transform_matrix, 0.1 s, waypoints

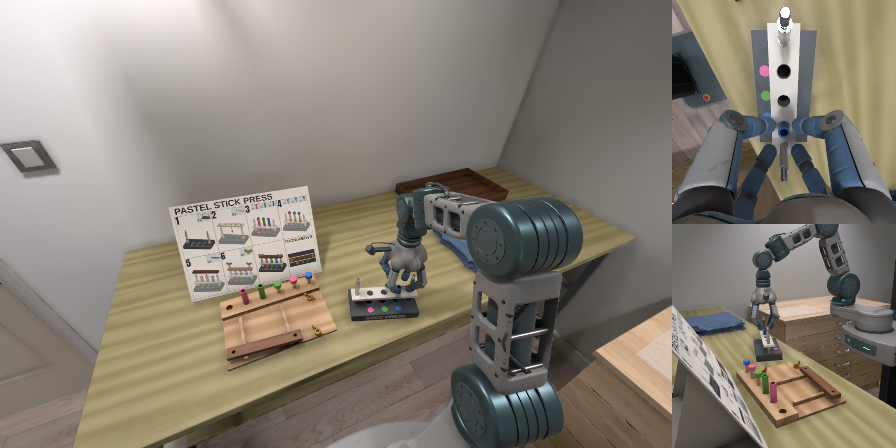R 466 -202 106, 1 -1 -100, 52 -85 1, 36, tips 0 -28 157, 28 0 157, 0 27 158, -28 0 157. Base. Camera 22 136 725, 75 -24 -61, -31 -95 0
matrix: 0.855 0.519 0.007 0.466 0.519 -0.855 -0.009 -0.202 0.001 0.011 -1.000 0.106; gripper: 0.036; thumb: 0.000 -0.028 0.157; index: 0.028 0.000 0.157; middle: 0.000 0.027 0.158; ring: -0.028 0.000 0.157
base: 0.000 0.000 0.000

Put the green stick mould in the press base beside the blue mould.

matrix: 0.855 0.518 -0.001 0.470 0.518 -0.855 0.001 -0.193 0.000 -0.002 -1.000 0.171; index: 0.027 0.000 0.157; middle: 0.000 0.028 0.158
